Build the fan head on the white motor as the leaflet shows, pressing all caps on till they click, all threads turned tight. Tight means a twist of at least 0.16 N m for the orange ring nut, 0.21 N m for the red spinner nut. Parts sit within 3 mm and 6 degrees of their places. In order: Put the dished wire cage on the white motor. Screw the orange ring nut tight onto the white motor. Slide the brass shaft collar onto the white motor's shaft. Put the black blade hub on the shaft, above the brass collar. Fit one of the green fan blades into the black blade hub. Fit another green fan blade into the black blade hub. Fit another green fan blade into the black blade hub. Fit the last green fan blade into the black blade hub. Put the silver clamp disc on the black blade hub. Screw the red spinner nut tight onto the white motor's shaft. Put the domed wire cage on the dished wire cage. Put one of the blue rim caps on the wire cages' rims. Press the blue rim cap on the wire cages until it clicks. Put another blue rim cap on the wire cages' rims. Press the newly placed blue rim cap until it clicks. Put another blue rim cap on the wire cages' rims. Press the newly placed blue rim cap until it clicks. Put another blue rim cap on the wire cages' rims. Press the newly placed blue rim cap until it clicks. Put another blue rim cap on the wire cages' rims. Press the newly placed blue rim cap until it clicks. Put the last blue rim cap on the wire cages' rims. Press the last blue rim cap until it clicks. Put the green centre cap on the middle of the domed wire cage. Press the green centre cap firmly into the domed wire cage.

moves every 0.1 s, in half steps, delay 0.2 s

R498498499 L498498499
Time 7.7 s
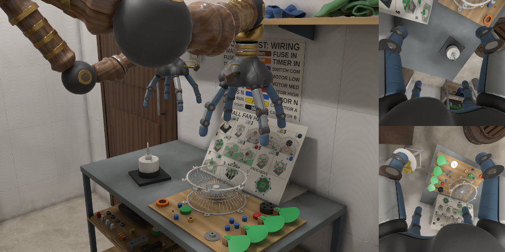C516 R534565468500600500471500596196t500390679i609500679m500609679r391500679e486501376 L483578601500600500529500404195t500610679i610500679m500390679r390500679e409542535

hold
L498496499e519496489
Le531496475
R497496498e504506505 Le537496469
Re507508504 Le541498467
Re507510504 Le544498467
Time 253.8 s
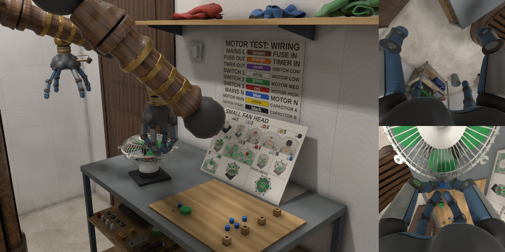C516 R471617566500600500596500471019t500479677i522501678m500517676r484500675e508559469 L357578661500600500577500436195t500610679i610500679m500390679r390500679e424518583

R499508497
R499508497
R499510497t500502499
R498506499
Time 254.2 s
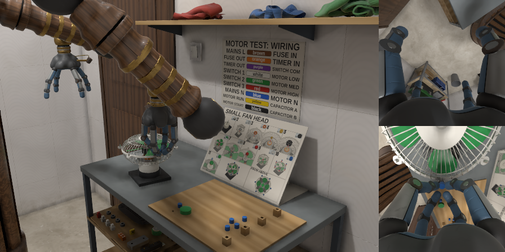C516 R471618566500600501596500471018t500479677i522501678m500517676r484500675e508560468 L357578661500600500577500436195t500610679i610500679m500390679r390500679e424518583

R498502499
hold
hold
R499500497t500502500i497497499
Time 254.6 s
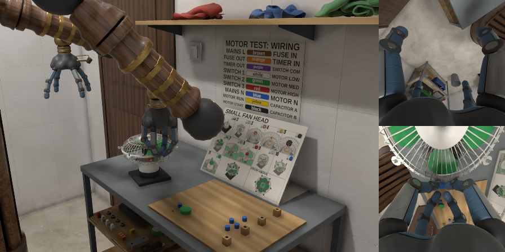C516 R471619566500600501596500471019t500479677i522501678m500517676r484500675e507560468 L357578661500600500577500436195t500610679i610500679m500390679r390500679e424518583

R501500496t500501500i499499500
R501500496t500499500i501500500m500501500r499500500
R501500496t500498500i501500500m500502500r498500500
R502500494t500497499i502499499m500503500r497500500
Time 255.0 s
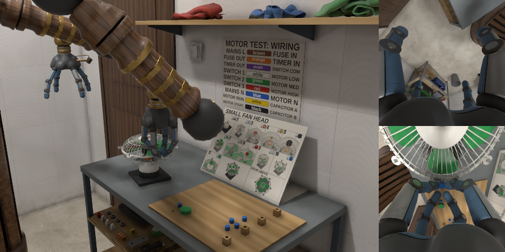C516 R471620565500600501596500471019t500479678i522502678m500517676r484500675e507560468 L357578661500600500577500436195t500610679i610500679m500390679r390500679e424518583

R502498494i503499499m500504500r496500500
R499492497t500494500i507499500m500508501r492500501e507490507
R498486499t500494501i506499501m500509502r491500502
R498480499m500508502r491500503
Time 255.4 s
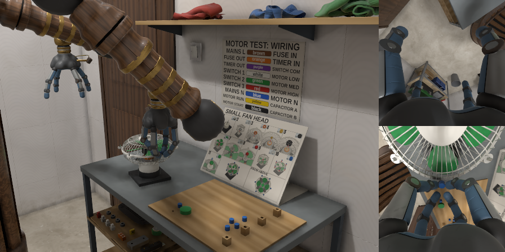C516 R471620565500600501596500471025t500476677i525501677m500520676r481500675e507560467 L357578661500600500577500436195t500610679i610500679m500390679r390500679e424518583

R503480499t500498501m500505502
R521484504t500499501m500503502r496500502
R535492509m500502501
R527502506
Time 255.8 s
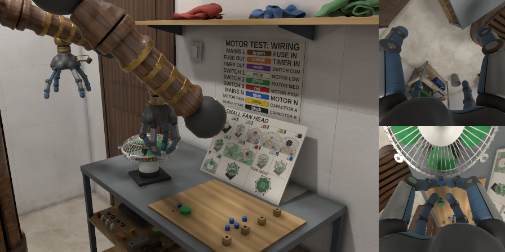C516 R472616565500600501596500471039t500470678i530500678m500529678r472500678e509559468 L357578661500600500577500436195t500610679i610500679m500390679r390500679e424518583

R509508501i501500500m500501500r499500500
R501512498
R499516497
R499520497t500498501
